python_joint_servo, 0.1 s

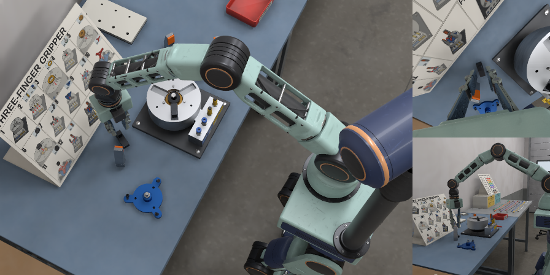R joints -1 54 13 76 -13 53 48, 619 90 79, -2 0 -100, -52 -85 1, 28. Torso joints 409. Base. Camera 49 682 1849, 17 -35 -92, -89 -47 1
arm.servo_j([-0.017, 0.936, 0.224, 1.329, -0.229, 0.921, 0.845])
arm.gripper.move(0.028)
torso.move(0.409)
base.move(0.000, 0.000, 0.000)

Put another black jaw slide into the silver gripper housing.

arm.servo_j([-0.014, 0.956, 0.229, 1.329, -0.238, 0.886, 0.817])
